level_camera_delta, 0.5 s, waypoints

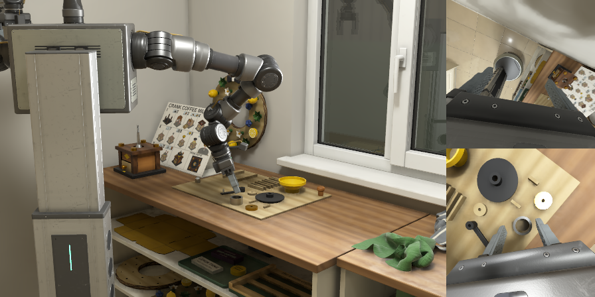R 42 595 1941, 38 93 2, 3 1 -100, 62. L -775 102 2152, 0 100 -1, 61 1 80, 110. Base. Camera 666, 0 23 97, 100 1 0

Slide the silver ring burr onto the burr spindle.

R501534500 L500500500 B500500500
